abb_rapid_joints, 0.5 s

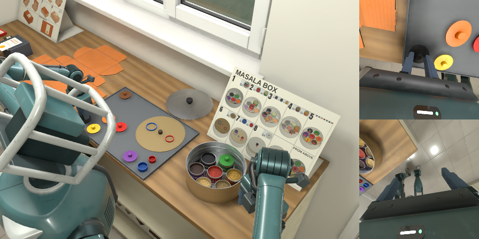R joints 115 49 -92 98 -71 105 -129, 442 -237 290, 0 0 -100, 0 -100 0, 110. L joints 58 118 -88 105 99 -61 6, 190 599 40, 0 -1 -100, 37 -93 1, 28. Torso joints 398. Base. Camera 86 -553 1035, 31 65 -69, 90 -43 0
T_ROB_R: MoveAbsJ [115.2,49.3,-91.6,98.4,-70.8,104.6,-128.6], vmax, fine, tool0;
T_ROB_R: g_MoveTo 110.0;
T_ROB_L: MoveAbsJ [58.1,118.2,-88.2,104.9,98.9,-60.7,6.0], vmax, fine, tool0;
T_ROB_L: g_MoveTo 27.6;
Set_torso [398.4];
Set_base [0.0,0.0,0.0];

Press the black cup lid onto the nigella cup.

T_ROB_L: MoveAbsJ [57.7,117.4,-89.7,104.5,98.5,-58.8,6.1], vmax, fine, tool0;
